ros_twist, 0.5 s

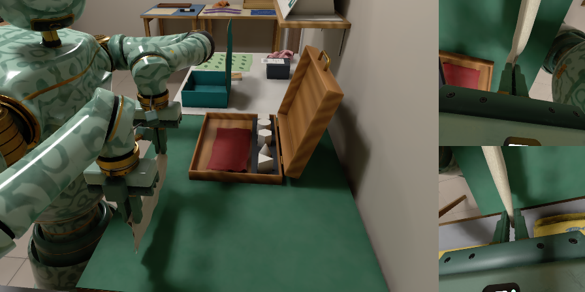R 365 -271 936, 0 -1 -100, 100 1 0, 10. L 361 -48 936, 0 0 -100, -100 0 0, 3. Base. Camera 571 -647 1360, -9 82 -56, 100 10 -1

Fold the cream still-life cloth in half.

right_twist: {linear: {x: 0.098, y: 0.000, z: -0.128}, angular: {x: 0.00, y: 0.02, z: 0.00}}
right_gripper: {position: 0.005}
left_twist: {linear: {x: 0.099, y: -0.004, z: -0.128}, angular: {x: 0.01, y: 0.01, z: 0.00}}
left_gripper: {position: 0.005}
cmd_vel: {linear: {x: 0.000, y: 0.000}, angular: {z: 0.000}}
